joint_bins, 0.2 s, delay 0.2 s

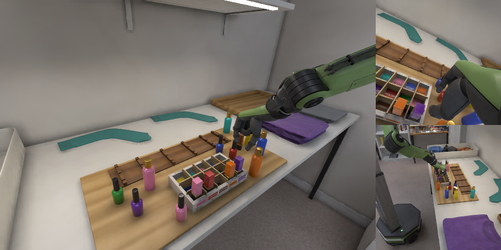R joints -36 46 102 -42 85, 297 -441 134, 9 9 -99, 69 -72 0, 17, tips 15 24 124, 15 70 125, 6 43 74, -10 40 66. Torso joints 920. Base. Camera 340 46 418, 24 -86 -45, -96 -28 3

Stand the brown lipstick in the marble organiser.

134 127 119 119 149 47 128 128 128 128 128 128 128 128 128 128 128 128 128 128 128 128
